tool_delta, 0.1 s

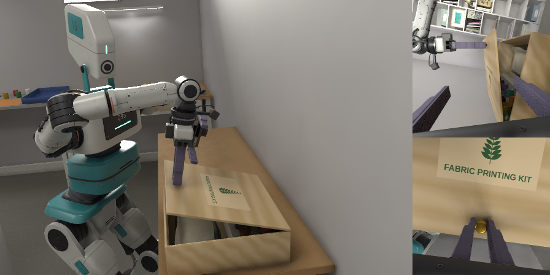R -107 436 915, -18 98 -2, 13 0 -99, 23. L -49 429 1170, 11 7 -99, -32 95 3, 128. Base. Camera 642, -2 33 94, 100 5 0

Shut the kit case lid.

R500499505500503500477 L500500500500500500500 B500500500
